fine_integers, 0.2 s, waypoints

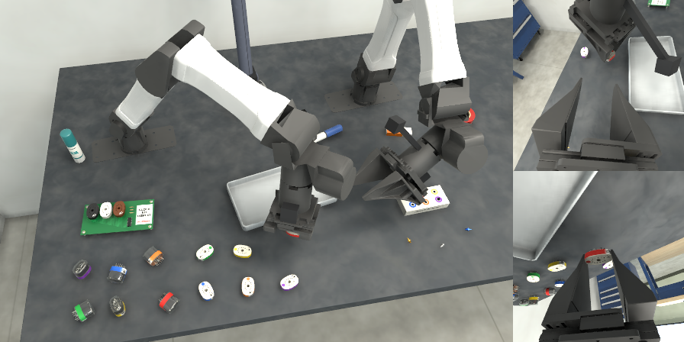R 411 -7 52, 36 -14 -92, 52 85 7, 35. L 402 121 136, 24 -82 -52, -95 -8 -31, 46. Camera 788 -183 820, -56 15 -81, 26 97 -1
41138,-701,5246,7594,26330,-546,3511,40195,12078,13626,16275,-17794,12187,4600

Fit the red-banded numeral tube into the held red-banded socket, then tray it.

40754,-1737,6865,7209,26042,815,2528,40552,9780,13898,15531,-18118,11873,4643
